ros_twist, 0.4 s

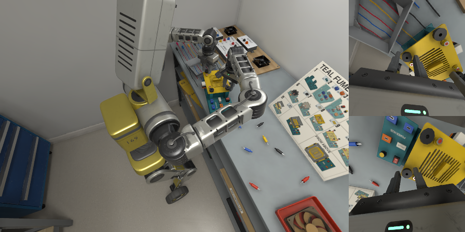R 491 23 954, 0 0 -100, -25 97 0, 34. L 474 200 955, 0 0 -100, 25 -97 0, 34. Base. Camera -1 -421 1640, 18 53 -83, 88 -47 -10

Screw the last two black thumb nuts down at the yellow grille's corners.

right_twist: {linear: {x: -0.001, y: 0.000, z: 0.000}, angular: {x: 0.00, y: 0.00, z: 1.86}}
right_gripper: {position: 0.039}
left_twist: {linear: {x: 0.000, y: 0.000, z: 0.000}, angular: {x: 0.00, y: 0.00, z: 1.84}}
left_gripper: {position: 0.039}
cmd_vel: {linear: {x: 0.000, y: 0.000}, angular: {z: 0.000}}
